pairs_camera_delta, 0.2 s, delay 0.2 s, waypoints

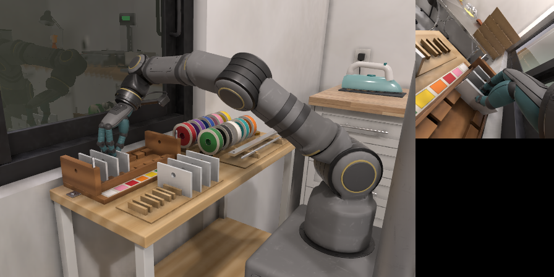R -220 32 799, -6 97 24, -57 16 -81, 1, tips 13 31 104, 18 44 105, 3 44 105. Base. Camera 322, 2 -95 -30

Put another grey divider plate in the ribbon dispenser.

position x=+0 y=-1 z=+0 rotation rx=-0.4 ry=-0.2 rz=-0.1 grip=+7 thumb thumb_x=+0 thumb_y=-3 thumb_z=+0 index index_x=+0 index_y=+3 index_z=+0 middle middle_x=+0 middle_y=+4 middle_z=+0 | base forward=+0 left=+0 turn_left=+0.0
